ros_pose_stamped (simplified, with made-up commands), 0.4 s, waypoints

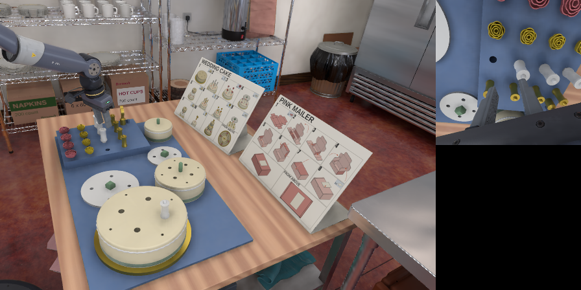R 577 253 910, 16 8 -98, -46 89 0, 35. Base. Camera 410 -829 1502, 44 72 -53, 88 -47 9
pose: {position: {x: 0.5770, y: 0.2533, z: 0.9101}, orientation: {x: -0.238, y: 0.967, z: 0.021, w: 0.087}}
gripper: {position: 0.0347}
base: {forward: 0.0000, left: 0.0000, turn_left: 0.000}

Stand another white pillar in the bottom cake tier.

pose: {position: {x: 0.5738, y: 0.2838, z: 0.8636}, orientation: {x: -0.246, y: 0.965, z: 0.024, w: 0.089}}
base: {forward: -0.0001, left: 0.0000, turn_left: 0.000}
